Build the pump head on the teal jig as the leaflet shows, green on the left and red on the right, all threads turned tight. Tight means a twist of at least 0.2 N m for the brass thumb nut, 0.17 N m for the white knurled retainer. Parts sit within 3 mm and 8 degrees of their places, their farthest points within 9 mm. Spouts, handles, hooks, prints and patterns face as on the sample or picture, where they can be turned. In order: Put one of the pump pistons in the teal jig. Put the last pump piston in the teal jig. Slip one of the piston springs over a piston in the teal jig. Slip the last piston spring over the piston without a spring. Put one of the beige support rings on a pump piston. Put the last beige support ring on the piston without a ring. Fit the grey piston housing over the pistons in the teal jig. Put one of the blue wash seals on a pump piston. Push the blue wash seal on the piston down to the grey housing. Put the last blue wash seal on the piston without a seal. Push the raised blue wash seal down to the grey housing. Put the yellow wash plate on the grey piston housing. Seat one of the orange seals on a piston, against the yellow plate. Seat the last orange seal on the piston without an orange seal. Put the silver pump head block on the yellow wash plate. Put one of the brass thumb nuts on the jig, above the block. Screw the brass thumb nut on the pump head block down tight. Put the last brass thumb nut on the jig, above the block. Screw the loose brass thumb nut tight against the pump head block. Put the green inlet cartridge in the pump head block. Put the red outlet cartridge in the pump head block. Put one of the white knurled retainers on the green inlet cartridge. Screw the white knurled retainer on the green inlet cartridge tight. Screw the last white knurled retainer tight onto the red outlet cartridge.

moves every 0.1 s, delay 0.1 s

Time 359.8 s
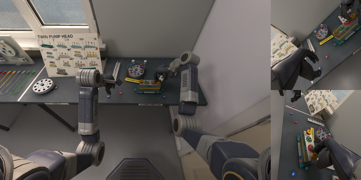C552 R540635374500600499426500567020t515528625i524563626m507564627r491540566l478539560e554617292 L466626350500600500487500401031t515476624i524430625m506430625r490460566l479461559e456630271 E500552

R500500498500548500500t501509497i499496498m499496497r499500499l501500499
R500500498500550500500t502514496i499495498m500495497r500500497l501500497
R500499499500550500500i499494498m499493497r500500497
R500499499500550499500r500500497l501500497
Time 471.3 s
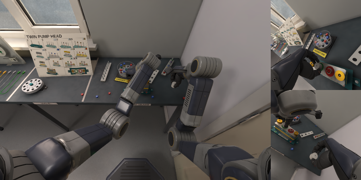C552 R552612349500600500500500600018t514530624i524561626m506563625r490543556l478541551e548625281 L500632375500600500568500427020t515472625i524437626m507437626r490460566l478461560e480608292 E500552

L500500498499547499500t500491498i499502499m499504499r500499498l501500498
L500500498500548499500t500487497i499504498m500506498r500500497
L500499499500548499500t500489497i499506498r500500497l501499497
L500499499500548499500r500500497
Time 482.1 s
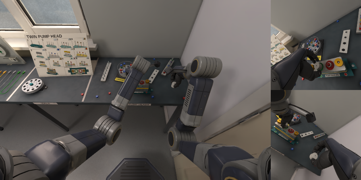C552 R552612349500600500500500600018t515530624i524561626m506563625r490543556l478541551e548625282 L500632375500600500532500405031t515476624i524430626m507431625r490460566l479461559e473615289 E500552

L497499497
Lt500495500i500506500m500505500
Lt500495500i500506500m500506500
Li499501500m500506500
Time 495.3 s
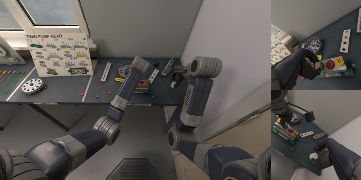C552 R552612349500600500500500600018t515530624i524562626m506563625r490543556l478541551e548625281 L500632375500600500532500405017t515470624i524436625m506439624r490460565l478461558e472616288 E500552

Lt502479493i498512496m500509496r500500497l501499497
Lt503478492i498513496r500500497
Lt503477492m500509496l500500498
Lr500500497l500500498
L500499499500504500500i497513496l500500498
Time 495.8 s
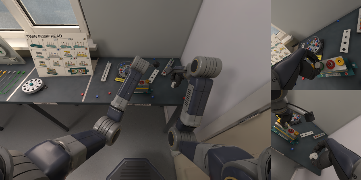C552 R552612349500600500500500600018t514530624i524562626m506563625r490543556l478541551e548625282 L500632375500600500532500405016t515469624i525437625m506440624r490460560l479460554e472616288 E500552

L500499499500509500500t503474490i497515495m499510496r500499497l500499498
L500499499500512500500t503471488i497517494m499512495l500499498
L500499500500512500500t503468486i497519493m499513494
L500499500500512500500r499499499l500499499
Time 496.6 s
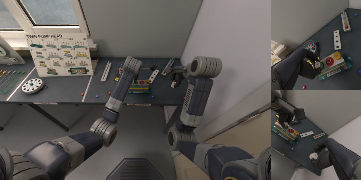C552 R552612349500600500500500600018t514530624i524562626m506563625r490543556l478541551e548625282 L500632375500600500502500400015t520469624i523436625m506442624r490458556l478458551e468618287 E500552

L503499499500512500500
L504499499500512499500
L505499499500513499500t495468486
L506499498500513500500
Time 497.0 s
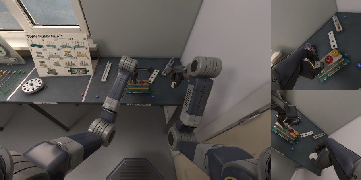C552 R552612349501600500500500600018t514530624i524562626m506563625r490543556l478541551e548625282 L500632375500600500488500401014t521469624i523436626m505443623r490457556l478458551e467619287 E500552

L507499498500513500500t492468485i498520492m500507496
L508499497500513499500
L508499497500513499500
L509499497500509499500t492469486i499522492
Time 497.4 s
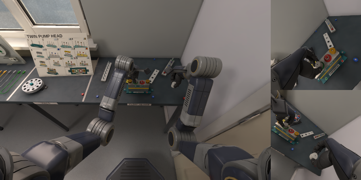C552 R553612349501600500500500600018t514530624i524562626m506563625r490543556l478541551e549625282 L500632375500600500469500405013t521468624i522435625m505444623r490457556l478458551e465619288 E500552

hold
Lt490469486m501505497
hold
Lt495475490i496516495m500504498
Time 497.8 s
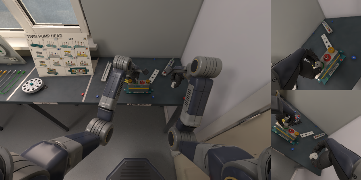C552 R553612349501600500500500600018t514530624i524562626m506563625r490543556l478541551e549625281 L500632375500600500465500406013t519468624i526435626m505444623r490457556l478458551e465619288 E500552

L507498497t497490497i498506498m500502499
L505498498t501501500i500499500m500499500
Lt501502500i501499500m500498500
Lt501503500i501497500m500496500
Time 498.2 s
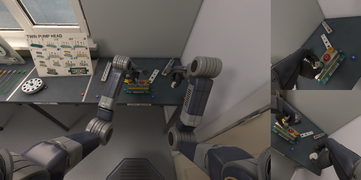C552 R552612349501600500500500600018t514530624i524562626m506563625r490543556l478541551e549625281 L500632375500600500465500406016t520470624i525434626m504444623r490457556l478458551e465619288 E500552

Lt500503500i500496500m500495500
Lt498505500i499496500m501489501r500502503l500500502
Lt496504500i498499500m501488502r500502506l501502505
Lm502489502r500502506l500501503
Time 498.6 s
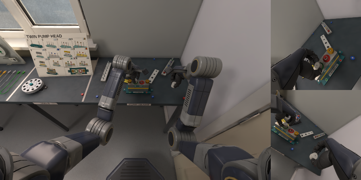C552 R552612349500600500500500600018t514530624i524562626m506563625r490543556l478541551e548625281 L500632375500600500464500407027t519474624i525430626m505435624r490459558l478458552e464618288 E500552

Lt497501500m502496501r500500502l501502505
Lm501501500r500500502
L497500500r500501503l501501504
L497500500l500500502
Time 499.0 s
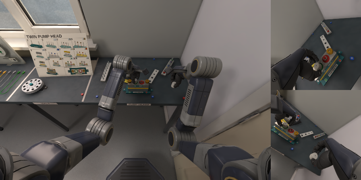C552 R552612349500600500500500600018t514530624i524562626m506563625r490543556l478541551e548625282 L500632375500600500464500407031t516476624i524430626m506429625r490460562l479461558e464618288 E500552

Lr500500502
Lr500499502
L499499498
hold
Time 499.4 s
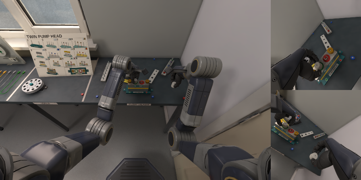C552 R552612349500600500500500600018t514530624i524562626m506563625r490543556l478541551e548625282 L500632375500600500464500407031t516476624i524430626m506430625r490460566l479461559e464618288 E500552

L500499499i500502499
Lt500496499i499504499m500502499r500500499
L501498500t499500500i500501500m500500501r500501500
Lt500496500i500502500m500502500r500500499
Lt500492499i500504499m500504499r500500497l500500497
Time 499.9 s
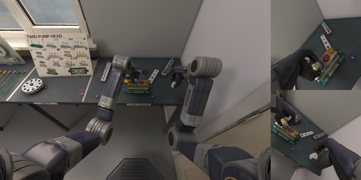C552 R552612349500600500500500600018t514530624i524562626m506563625r490543556l478541551e548625282 L500632375500600500464500407027t515474624i523433625m506431625r490460566l479461559e464618288 E500552

Lt500501501i500499500m500501500r500500501l501500500
Lm500499501r500500501
Lt500505501r500500502l500500502
Lt500502500
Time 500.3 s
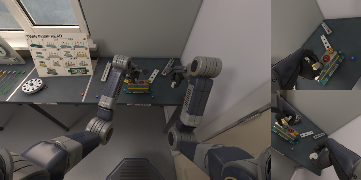C552 R552612349500600500500500600018t514530624i524562626m506563625r490543556l478541551e548625282 L500632375500600500464500407028t515475625i524432625m506432626r490460566l479461559e464618289 E500552

Lm500499500
hold
L500497499i500499500
L500489499
R497500500500499500500 L497480498500499500500
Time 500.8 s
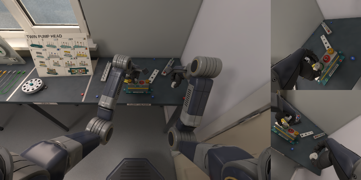C552 R552612349500600500500500600018t514530624i524562626m506563625r490543556l478541551e548625282 L500630375500600500464500407029t515475624i524431625m506431626r490460566l478461560e464618289 E500552

R490502505500497500500 L489475494500498500500e504495505
R480505511500493500500 L480478490500496500500
R469507517500490500500 L472488485500494500500
R462509522500487500500 L463499482500493500500
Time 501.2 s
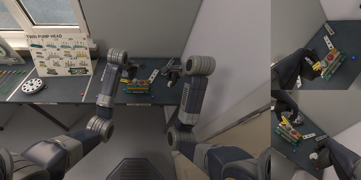C552 R544614354500600500490500600018t514530624i524562626m506563625r490543556l478541551e546624282 L492621372500600500469500405029t515475624i524431625m506431626r490460566l478461560e464618289 E500552

R457511526500485500500 L458503479500492500500
R455512527500485500500 L455504477499491500500
R454511527501484501500t502512497i499494498m500494497 L454505476499491500500
R457511526501484501500 L454505476500491501500
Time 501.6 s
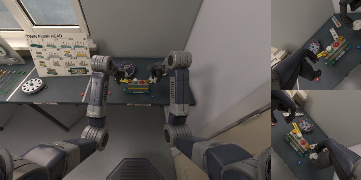C552 R526619365500600499468501595018t515530624i524562626m506563625r490543556l478541551e543621287 L473623362501600500482500402029t515475624i524431625m506431626r490460566l478461560e458625281 E500552

R461511524501486500500 L455504476500491501500
R468510519501489500500 L456504477499491500500
R480511511501493501500 L461504480499492500500
R491511505 L468503483500494500500
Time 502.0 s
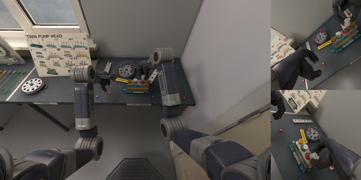C552 R512625374500600500452501588018t515529624i524562625m506562625r490543556l478541551e540617291 L455626353501600500495500400029t515475624i524431625m506431626r490460566l478461560e453629273 E500552

R498507501500499500500 L478501488500496501500
L486500492500497501500
L493500496
hold
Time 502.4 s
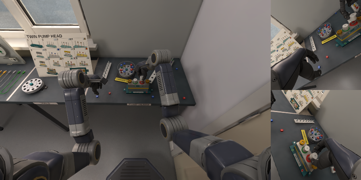C552 R511627375500600499451501587018t515529624i524562625m506562625r490543556l478541551e540617291 L447626349500600500500500400029t515475624i524431625m506431626r490460566l478461560e452630270 E500552

hold
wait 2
L502500499
R501499499 L503499499
L503499499
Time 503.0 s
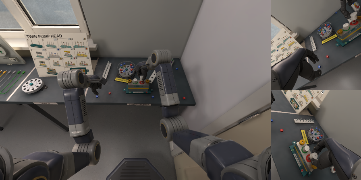C552 R511627375500600499452501587018t515529624i524562625m506562625r490543556l478541551e540617291 L447626349500600500500500400029t515475624i524431625m506431626r490460566l478461560e452630270 E500552

L502499499
hold
hold
Rt500512497m500495499
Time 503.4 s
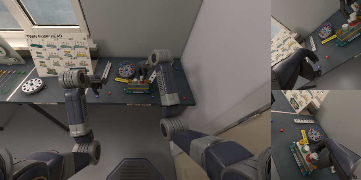C552 R511626375500600499452501587018t515529624i524562625m506562625r490543556l478541551e540617291 L448626349500600500500500400029t515475624i524431625m506431626r490460566l478461560e452630270 E500552

hold
hold
R501504498501500501500
R502508498
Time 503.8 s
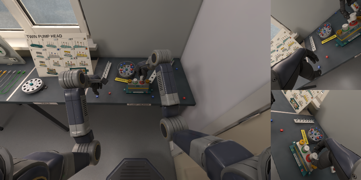C552 R511627375500600500452500587018t514530624i524562625m506563625r490543556l478541551e540618290 L448626349500600500500500400029t515475624i524431625m506431626r490460566l478461560e452630270 E500552

R502509498
R501507499
R500506499
R500506499
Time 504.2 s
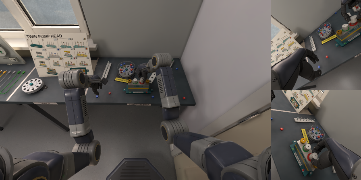C552 R512631374499600500452500588018t514530624i524562625m506563625r490543556l478541551e541619288 L448626349500600500500500400029t515475624i524431625m506431626r490460566l478461560e452630270 E500552

R500504499
hold
hold
R500500499500523500500
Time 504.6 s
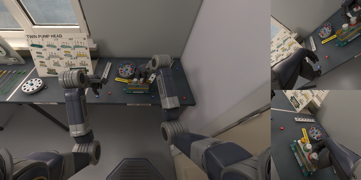C552 R512632374499600500452499587018t514530624i524562625m506563626r490543556l478541551e541620288 L448626349500600500500500400029t515475624i524431625m506431626r490460566l478461560e452630270 E500552

R500500499500546500500
R500500499500555500500
R501500499500555500500
R501500499500555499500
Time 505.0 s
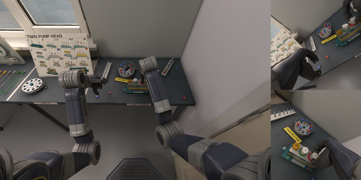C552 R512632375499600500514500599018t514530624i524562625m506563626r490543556l478541551e536620285 L448626349500600500500500400029t515475624i524431625m506431626r490460566l478461560e452630270 E500552

R501500499500552499500t502509498i499495499m500495498
R501500498500533499500t501503499i499498499m500498499
R501501498500508499500t500499500i500501500m500501500
R501502498500478500500t500498500i500502500m500502500
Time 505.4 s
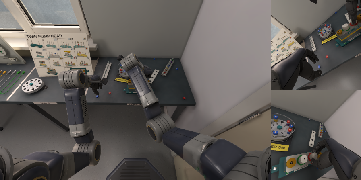C552 R512632374501600500566499575019t514529624i524563626m507564625r490543556l478541551e527613289 L448626349500600500500500400029t515475624i524431625m506431626r490460566l478461560e452630270 E500552

R501502498500456501500t499497500i500503500m500503500
R501500499500446500500
R501499499500445500500t500499500
R501499500501445501500
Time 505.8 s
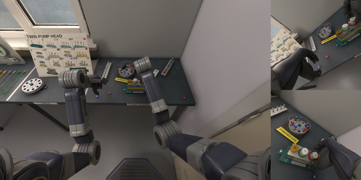C552 R512633374501600500499500600025t514526624i524566626m507567625r490543556l478541551e536620285 L448626349500600500500500400029t515475624i524431625m506431626r490460566l478461560e452630270 E500552

R500498500501445501500
R500498499500445501500i500501500r500499501l500499501
R501498499500449501500t501505500i499495500m500495500r500497511l501498509
R501498500501468501500i499494500l501498509
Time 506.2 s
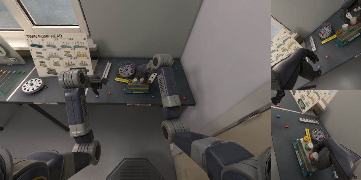C552 R512633374501600500434500575025t514527624i524566626m507567625r490542556l478541551e542619289 L448626349500600500500500400029t515475624i524431625m506431626r490460566l478461560e452630270 E500552

R500498500501493501500t501505500m500494500
R500499498500522501500t500502499i500498499m500499499r500500502
R500499498500543500500t501507498i499497498m499498498r500500499l500500499
R500499498500553500500t502511497i499495498m499495497r500500497l500500497
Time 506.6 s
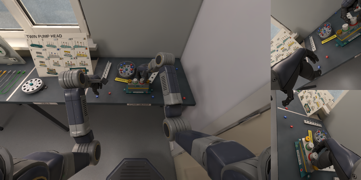C552 R512633374500600500445500584019t514529624i524563626m507564626r490540566l479539559e542619288 L448626349500600500500500400029t515475624i524431625m506431626r490460566l478461560e452630270 E500552

R500499499500555500500t502511497i499494498m499493497
R500498500500555500500i499493498r500500497l501500497
R500498500501556500500r500500497
R501498499501556499500m500494498r500500497l501501498
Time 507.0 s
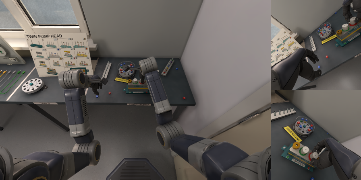C552 R512633374500600500514500599018t514530624i524563625m506564625r490540563l479539556e536620285 L448626349500600500500500400029t515475624i524431625m506431626r490460566l478461560e452630270 E500552

R501498499500551499500t501508498i499495499m500496499
R501498499500532499500t500503500i500498500m500499500r500500501l500500501
R501498499501507500500t500499500i500501500m500501500
R501498499500478500500t500498500i500503500m500502500
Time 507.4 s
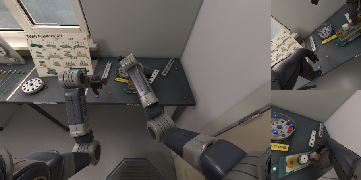C552 R512633374501600500566499576020t514529624i524563626m506564626r490540562l479540556e527613289 L448626349500600500500500400029t515475624i524431625m506431626r490460566l478461560e452630270 E500552

R501499499500457500500
R501500499500447500500
R501500499500445501500m500501500
R501499499500445501500t501500500i500501500r500500502l500500501
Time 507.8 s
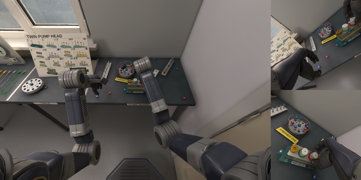C552 R512633375501600500510500600023t514528624i524566626m506566626r490540562l479539556e534619286 L448626349500600500500500400029t515475624i524431625m506431626r490460566l478461560e452630270 E500552

R501499499501445501500l500500502
R501499499501445501500t501499500r500500502
R500499499500449501500t501504500i500495500m500495500r500500502l500500503e511484523
R500498499500468501500i500494500
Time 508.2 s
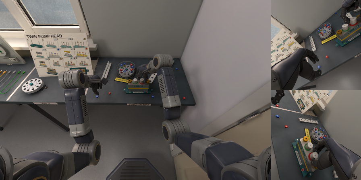C552 R512633374501600501428500570022t515528624i524566626m506565626r490540565l479539558e543617291 L448626349500600500500500400029t515475624i524431625m506431626r490460566l478461560e452630270 E500552

R500498499500492501500t500504500i500494500m500494500
R500499499500521500500t500502499i499498499m500498499
R500500498500543500500t500506498i499496498m500497498r500501499l500500499
R500500498500553500500t501511497i499495498m500495497r500500497l500500497
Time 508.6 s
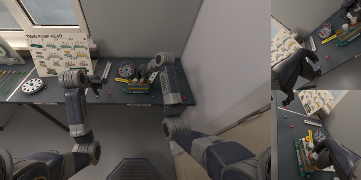C552 R512633374500600500446500584019t514529624i524563626m506563626r490540565l479539560e541619288 L448626349500600500500500400029t515475624i524431625m506431626r490460566l478461560e452630270 E500552

R500499499500555500500t502512497i499494498m500494497l501500497
R500499499501555500500m500493497r500500497
R500499499501555500500r500500497l501501498
R500499499500555499500m500494498l500500498
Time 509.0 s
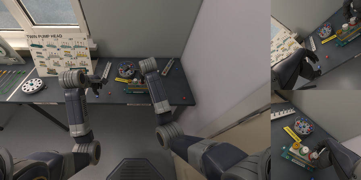C552 R512633374500600500514500599018t515530624i524563625m506563625r491540562l479539557e536620285 L448626349500600500500500400029t515475624i524431625m506431626r490460566l478461560e452630270 E500552

R500498500500551499500r500500497l500500498
R501498499501532499500l500500498
R501498499501512500500r499500497l500501498
hold
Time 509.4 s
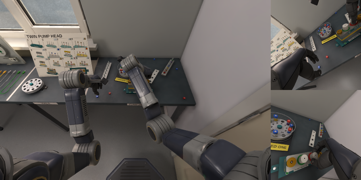C552 R512633374501600501567499574018t515530624i524563625m506563625r491540559l479540554e526613289 L448626349500600500500500400029t515475624i524431625m506431626r490460566l478461560e452630270 E500552

Rr500501498l500501498
hold
hold
Rt502511497r499502499l500501499
R501498499500500500500
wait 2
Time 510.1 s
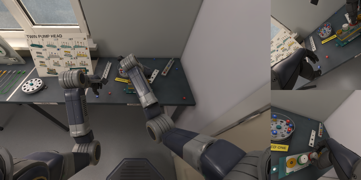C552 R512633374501600500567499574018t515530624i524563625m506563625r490542556l478542551e526613289 L448626349500600500500500400029t515475624i524431625m506431626r490460566l478461560e452630270 E500552

Rt501506499i499497499m500497499
R501498499500496501500t500501500i500501500m500500501
R501498499499477501500t500499500i500502500m500502500
R501499499499456500500t500498500i500503500m500503500
R501499499500447500500m500502499
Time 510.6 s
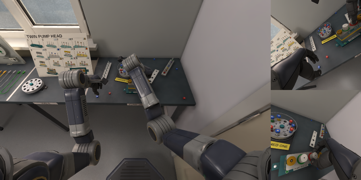C552 R512633374500600499556500583021t515529624i524564625m506564626r490542556l478542551e528615288 L448626349500600500500500400029t515475624i524431625m506431626r490460566l478461560e452630270 E500552

R501500499500446501500i500501500
R501500499500445501500i500501500m500501500r500499502l500499502
R501500499500445501500m500501500r500499504
R501499499501445501500r501497505l501498505
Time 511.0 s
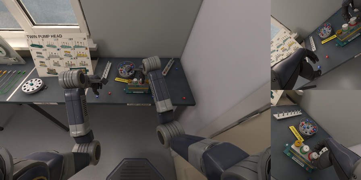C552 R512632375501600499469501595024t515527624i524566625m506566626r490542557l478541552e540620287 L448626349500600500500500400029t515475624i524431625m506431626r490460566l478461560e452630270 E500552

R500499499501449501500t500505500i499496500m500495500r500499508l501498507
R500499499500468501500i499495500
R500500499500492501500t500502500i500495500m500494500
R500500498500521500500t500502499i500499499m500499499
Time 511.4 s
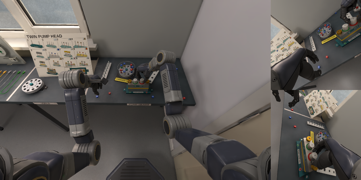C552 R512632375500600500422500563020t515529625i524564626m506564626r490540565l479539559e544616293 L448626349500600500500500400029t515475624i524431625m506431626r490460566l478461560e452630270 E500552

R500500498499544500500t500507498i499498499m500498498l500500499
R500500498499553500500t501512497i499496499m500496498r500500497l500500497
R500500499500555500500t502513497i499494499m500493498l501500497
R500500499501555499500r500500497
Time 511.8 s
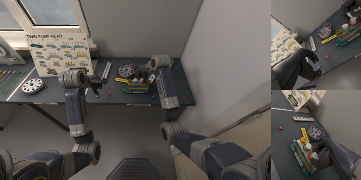C552 R512632374500600499464501593019t514530624i524564625m506563625r490540565l478539559e540620287 L448626349500600500500500400029t515475624i524431625m506431626r490460566l478461560e452630270 E500552

R500500499500555499500t503511497i499494498r500500497l501501498
R500499500500555500500l501501498
R500499500500552499500t502509498i499495499m499495498
R500499499500532499500t500504499i500499500m500499499r500500501l500499501
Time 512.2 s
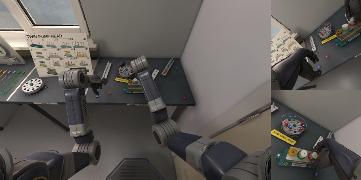C552 R512633375499600500543501590018t514530624i524563625m507562625r490540561l479540555e531617287 L448626349500600500500500400029t515475624i524431625m506431626r490460566l478461560e452630270 E500552

R501499499500508499500t499500500i500501500m500501500
R501499499500479500500t500499500i500503500m501503500
R501500499500457500500t501498500i500504500m500504500
R501500499500447500500
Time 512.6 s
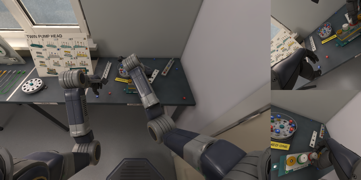C552 R512632374500600500548500588022t514528625i524565625m507565626r490540562l479539556e531617287 L448626349500600500500500400029t515475624i524431625m506431626r490460566l478461560e452630270 E500552

R501499499500445500500m500501500
R501499499500445500500m500501500r500500502l500500501
R501499499500445501500l500500502
R501499499500445501500i500499500m499500500r500500502
